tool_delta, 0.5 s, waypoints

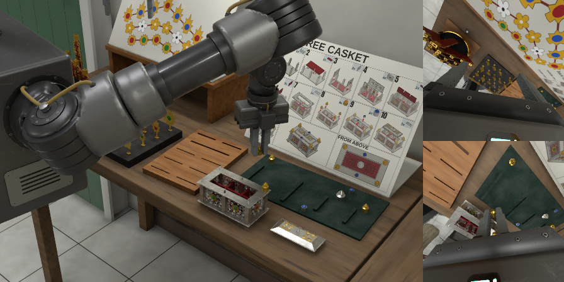R 113 681 1075, 0 100 0, 96 -1 27, 12. L -221 501 1483, 0 100 0, 98 0 -20, 110. Base. Camera 788, 0 52 85, 100 -1 0

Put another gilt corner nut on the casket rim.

R505447499501500382488 L500500500 B500500500
